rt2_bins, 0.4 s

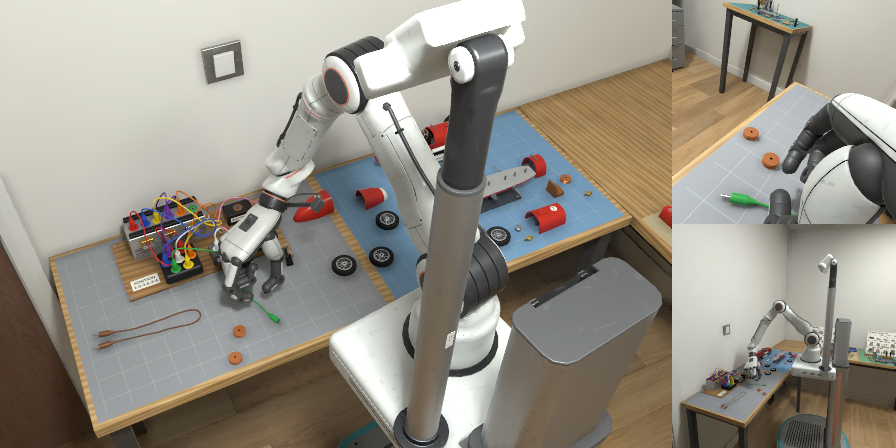R 429 208 47, -35 12 -93, -7 99 15, 10, tips 25 44 154, 25 89 157, 9 62 105, -14 57 94, -30 55 84. Base. Camera -463 567 1269, 58 -36 -73, -54 -84 -1

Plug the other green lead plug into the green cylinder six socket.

0 126 126 124 102 133 155 237 128 128 128 128 128 128 128 128 128 128 128 128 128 128 128 128 128 128
